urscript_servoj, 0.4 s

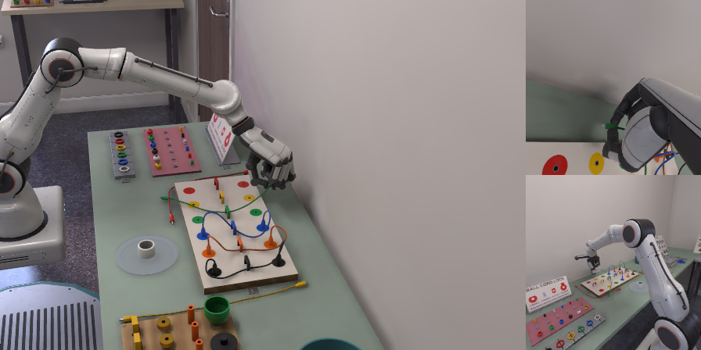R joints 7 26 85 -44 45 26, 758 -156 52, -5 -14 -99, 88 -47 2, 0, tips 24 51 154, 26 78 157, 9 64 89, -14 61 80, -31 59 73. Torso joints 333. Base. Camera 301 -1518 1002, 26 81 -53, 96 -28 4
servoj([0.1294, 0.4557, 1.4859, -0.7593, 0.7808, 0.4496])
rq_move(255)
set_thumb([0.024, 0.051, 0.154])
set_index([0.026, 0.078, 0.157])
set_middle([0.009, 0.064, 0.089])
set_ring([-0.014, 0.061, 0.080])
set_little([-0.031, 0.059, 0.073])
set_torso([0.333])
set_base([0.000, 0.000, 0.0000])

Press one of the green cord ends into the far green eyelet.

servoj([0.1131, 0.3653, 1.6492, -1.0071, 0.6502, 0.3270])
set_thumb([0.026, 0.064, 0.147])
set_index([0.029, 0.065, 0.149])
set_middle([0.009, 0.064, 0.088])
set_ring([-0.014, 0.061, 0.079])
set_little([-0.030, 0.059, 0.073])
set_base([0.000, 0.000, -0.0001])
